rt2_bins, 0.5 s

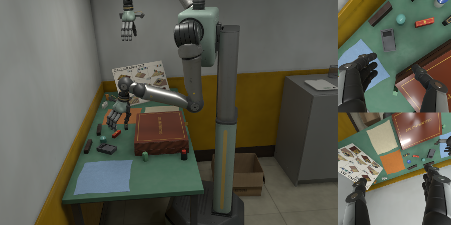R 476 -106 560, 0 0 -100, 0 100 0, 126, tips 0 -75 145, 23 74 147, 0 74 147, -23 74 147. L 438 287 166, 25 2 -97, -42 -90 -13, 80, tips 0 49 145, 23 -48 147, 0 -48 147, -23 -48 147. Base. Camera -160 1534 858, 22 -88 -42, -97 -23 -4

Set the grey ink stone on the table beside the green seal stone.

0 128 127 128 128 128 128 0 128 128 128 128 128 128 128 128 128 128 128 128 128 128 128 128 128 128 93 128 128 128 128 128 128 128 128 128 128 128 128 208 65 164
